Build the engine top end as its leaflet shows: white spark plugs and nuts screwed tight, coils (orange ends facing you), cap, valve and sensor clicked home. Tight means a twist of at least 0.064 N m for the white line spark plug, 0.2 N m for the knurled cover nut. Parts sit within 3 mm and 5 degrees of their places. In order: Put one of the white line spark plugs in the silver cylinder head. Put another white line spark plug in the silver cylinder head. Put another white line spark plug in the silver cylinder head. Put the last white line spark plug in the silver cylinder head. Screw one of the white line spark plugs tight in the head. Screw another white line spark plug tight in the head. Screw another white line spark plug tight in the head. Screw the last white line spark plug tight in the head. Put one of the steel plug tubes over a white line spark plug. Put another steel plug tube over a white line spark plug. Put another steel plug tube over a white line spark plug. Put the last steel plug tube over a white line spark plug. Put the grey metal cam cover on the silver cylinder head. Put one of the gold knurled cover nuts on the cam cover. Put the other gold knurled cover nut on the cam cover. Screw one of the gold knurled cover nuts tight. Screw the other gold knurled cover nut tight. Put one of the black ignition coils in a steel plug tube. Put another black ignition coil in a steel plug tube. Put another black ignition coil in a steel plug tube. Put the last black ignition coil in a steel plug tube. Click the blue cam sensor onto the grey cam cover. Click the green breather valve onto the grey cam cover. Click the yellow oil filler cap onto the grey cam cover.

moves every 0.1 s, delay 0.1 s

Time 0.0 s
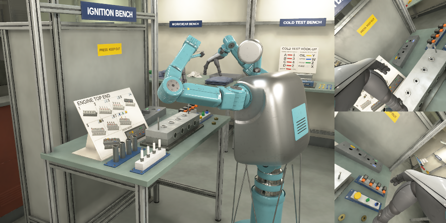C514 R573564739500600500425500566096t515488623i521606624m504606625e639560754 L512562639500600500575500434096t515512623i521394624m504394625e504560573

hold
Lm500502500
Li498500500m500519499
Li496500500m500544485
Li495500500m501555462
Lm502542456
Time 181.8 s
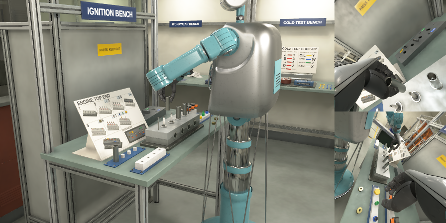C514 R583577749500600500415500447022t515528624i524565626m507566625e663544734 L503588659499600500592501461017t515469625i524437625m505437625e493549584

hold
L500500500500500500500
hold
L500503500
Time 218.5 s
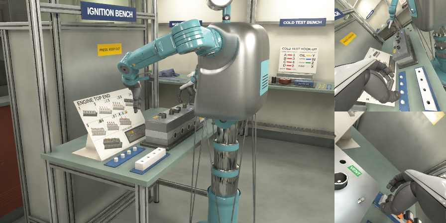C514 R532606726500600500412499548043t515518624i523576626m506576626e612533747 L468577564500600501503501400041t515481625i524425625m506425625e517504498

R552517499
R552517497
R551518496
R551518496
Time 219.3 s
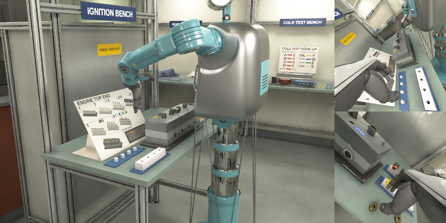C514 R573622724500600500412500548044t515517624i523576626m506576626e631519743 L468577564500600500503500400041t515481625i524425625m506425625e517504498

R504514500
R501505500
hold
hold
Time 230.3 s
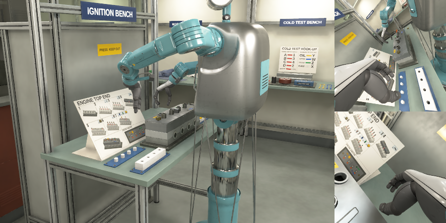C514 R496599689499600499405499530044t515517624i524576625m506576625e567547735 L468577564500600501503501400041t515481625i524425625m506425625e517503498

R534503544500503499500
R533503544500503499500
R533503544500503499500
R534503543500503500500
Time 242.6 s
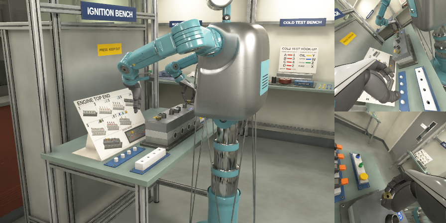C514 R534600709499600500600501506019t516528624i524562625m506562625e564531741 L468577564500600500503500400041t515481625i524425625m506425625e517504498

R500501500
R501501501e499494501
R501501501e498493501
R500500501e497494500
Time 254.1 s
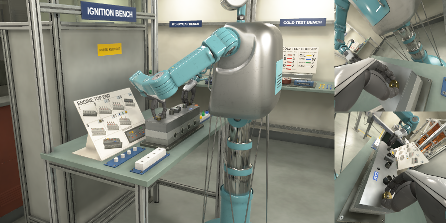C514 R534604708500600500417500444019t516529624i524561625m506563626e612529754 L490604628500600500413500450019t515472624i524438625m507438626e496551555

R500501501501543500500 L500500499500543501500t500493498i499503499m499506497
R500501501500548500500 L500500499500547501500e489488536
R500501501500552500500 L499500499499550500500e484475536
R500501501501553500500t499509497m500493497 L499499500499552500500m500506498e483465535
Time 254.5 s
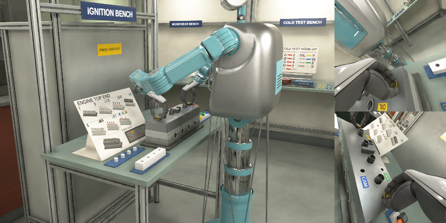C514 R533604709501600499400501504019t516529624i524561625m506563626e617541749 L490604627500600501401500512019t515473624i524439625m506438625e492548570

R500501501501553500500 L499499500500552501500t501491498e486465532
R501501501501553500500 L499500500500552500500t501490498i500504499m500507498e491468528
R501500500501546499500 L499500500500545500500e493470524
R501500500501527499500 L499499500500526500500m500507497
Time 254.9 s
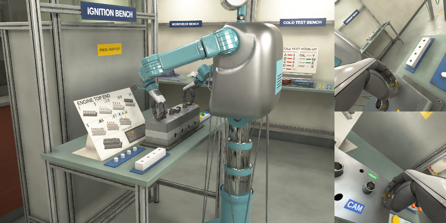C514 R533604709499600499432500573019t516528624i524561625m506563625e607557739 L490604627500600500437500578019t515472624i524438625m506438625e486534584

hold
L500500500500501500500m500508497
hold
Rt499506499i500497500m500496499 Lt500493498i499502499m500505498
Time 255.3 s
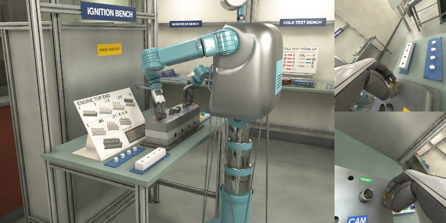C514 R533604709499600500451500587019t515528624i524561625m506563625e601562735 L489604627500600500458500591019t515472625i524439625m506438625e485530588

R501500500500497499500t500501500i500499500m500499500 L500500500500497500500t500498500i500501500m500501500
R501500500500489499500t500499500i500501500m500501500 L500500500500489500500t500501500i500499500m500499500
R501501500500471499500t500499500i500502500m500501500e518479521 L500500500501471501500t500501500i500498500m500498500
R501501499500455500500t499498500i500502500m500502500 L501500500501455501500t501502500i500497500m500498500
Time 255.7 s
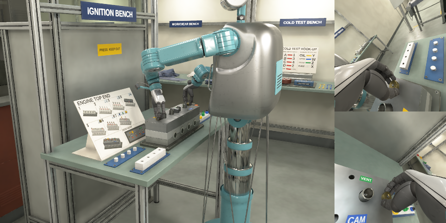C514 R533604709500600500446500584021t516527624i524561625m506564626e603561736 L489603627500600499452501588021t515474625i524439625m506437626e485530587

R501500499500448500500t499498500i500503500m500503500 L502500500501448500500t501503500i500497500m500498499
R501500499499446500500t499497500m500503500 L501501500500448499500t501504500i500496500m500497500e500505468
R501499498499446500500t500499500 L500501500500448499500m500497500
R501499499499448500500 L500500501501449500500t500499500i500496500m500497500
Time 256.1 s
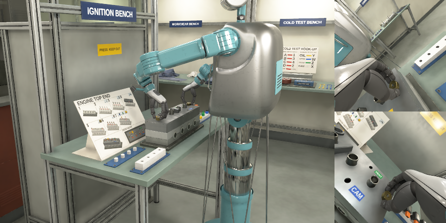C514 R533604709501600501405501530026t515524624i524565625m506566626e614547747 L490604627500600500407500536027t516477625i524435625m506434626e485532576

R501499499498452500500t500501500i500503500m500502500e500468513 L501500501501453500500e504500460
R500499499498455501500e488466512 L501500500501457500500
R499498500499459501500e480466510 L501500500501460500500
R499498502499463501500 L500500500501463500500
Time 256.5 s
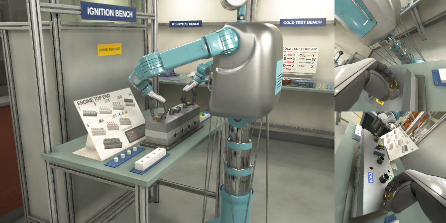C514 R534604708501600500408501461029t515524624i524567625m506569626e615533752 L490604627499600499406499467030t516476625i524431625m506431626e486532560

R499499502499465501500 L500500500501465499500
R500500501499462500500i500501500 L500500500501463500500
R499499500499458500500 L500500500500459500500
R499498499499457500500e470505494 L500500500500458500500
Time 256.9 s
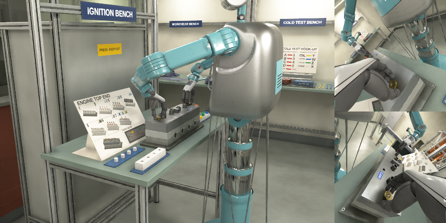C514 R534604709501600501442501419029t515525624i524568625m506569626e607528753 L490604627500600500437499423030t516476625i524431625m506431626e490531547

R500499499500459500500 L501500500500460500500
R500500500500462500500 L502499501501462500500e511503482
R500500501500462500500 L502499501501462499500e516517483
R500500501500460500500 L500500501501460500500e521530485
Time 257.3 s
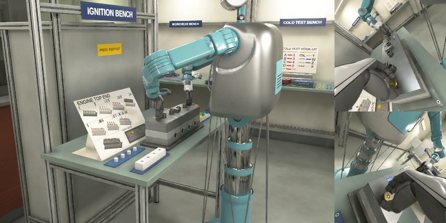C514 R534604709500600500498500400029t515525624i524569625m506569626e594530750 L490604627500600499491499400030t516476625i524431625m506431626e494530538

R500500500500458500500 L499501500500457500500
R500500500501454500500e464498482 L498500500500453501500e516532502
R500500501501450500500 L498499501500449501500
R499500501501448500500e466492480 L498500500500447501500
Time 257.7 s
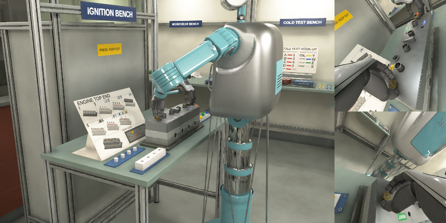C514 R534604709500600499557499418029t515525624i524569625m506569626e580531744 L490604628501600499551499414030t516476625i524431625m506431626e502543535

R499501501501448500500 L498500500500447501500
R500501501501448500500e475492483 L499500500499448501500e506536543
R500500501500453500500 L500501500499453500500e504528544
R500500501500472500500 L501500500499471500500
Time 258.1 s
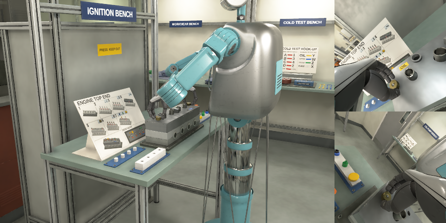C514 R534604709500600499598500481030t515524624i524569625m506569626e567528736 L489603628500600501596500474030t516476625i524431625m506431626e506558547

R500500500501490500500
hold
L500501500499500500500
Rt500504500i500497500m500496500 Lt499495500i500503500m501504500
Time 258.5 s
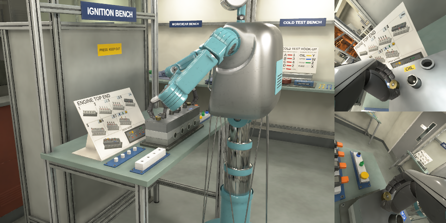C514 R534604709500600500600500507030t515524624i524569625m506569626e564527734 L489603628500600501600500499030t516476625i524431625m506431626e506562554

Rt500505500i500495500m500494500 Lt499493500i500505500m501505500
Rt500501500i500495500m500494500 Lm500506500
Ri500495500m500494500 Lt500499500i500505500m500506500
Ri500495500m500494500 Lt500500499i500505500m500501499
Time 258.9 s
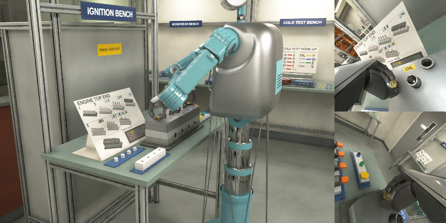C514 R534604709500600500600500506023t515526625i524565625m506564626e564527734 L490604628500600500600500499022t515472625i524435625m507436626e506563555

Ri500495500m500499499 Lt500494499i499501500m500502499
Ri500494500 Lt501489497i499502499m500503498
Rt500505499i499499499m500496498 Lt501487497m500504499
Rt500509498i499498498m500494498 Lt501490498
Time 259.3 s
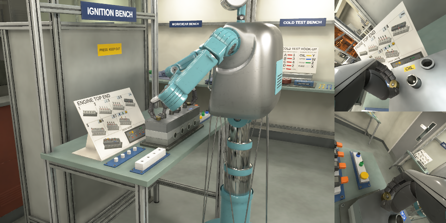C514 R534604709500600500600500506022t515525625i524560626m506562626e564527734 L490604628500600500600500499020t515471625i524436626m507437625e506563555

Rt500510498 Li499504499
R499501500500505500500i499497499 L499500500500505500500
R499501500500524500500 L499500500500524500500
R500500499500542501500i499496499 L499500500500542500500t501490497
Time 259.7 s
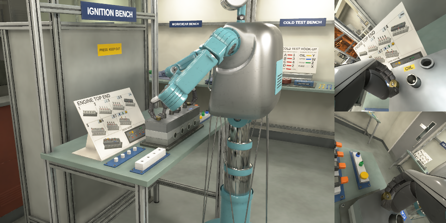C514 R534604709500600500600500504020t515526624i524561625m507561625e564527734 L490604628500600500600500496020t515471625i524436625m507437626e506562554

R500501499500551500500m500493498e522504517 L499501501500550500500m499504498e490463459
R499501500500552500500t501508498m500494498 L500501501500553500500t500488497
R499501500500552500500 L500500500500553499500i500505498m500504498
R500501500500551500500t501509498e536501521 L501501500500552499500
